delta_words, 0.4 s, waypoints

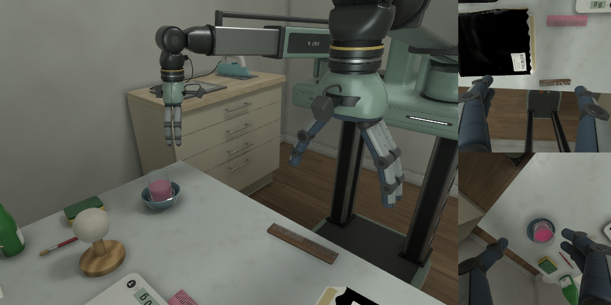R -163 293 733, -7 100 -1, 5 -1 -100, 86, tips 0 -52 146, 12 51 147, -12 51 147. L 148 216 353, 0 100 0, -68 0 73, 126, tips 0 75 145, 12 -74 147, -12 -74 147. Camera 509, -2 44 90, 100 5 0

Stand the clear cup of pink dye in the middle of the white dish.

done
